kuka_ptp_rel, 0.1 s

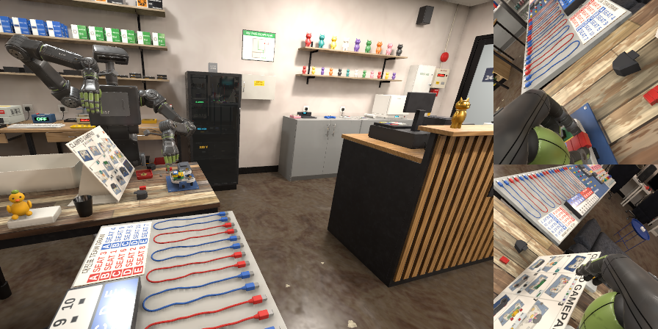R joints 142 24 -114 116 96 -69 87, 424 -44 1107, 0 0 -100, 100 0 0, 96, tips 15 -12 123, 21 106 124, 4 106 125, -13 107 122, -28 104 102. L joints 43 40 -41 95 35 -73 32, 574 243 829, 1 1 -100, -100 5 -1, 6, tips 15 -32 124, 15 -61 125, 7 -45 62, -10 -43 55, -22 -42 51. Torso joints 379. Base. Camera 1747 137 1244, -86 40 -32, 41 91 4

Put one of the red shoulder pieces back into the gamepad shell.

L: PTP_REL {A1 -1.67, A2 1.55, A3 0.58, A4 2.45, A5 0.14, A6 0.01, A7 0.95}
L: GRIP(0.0)
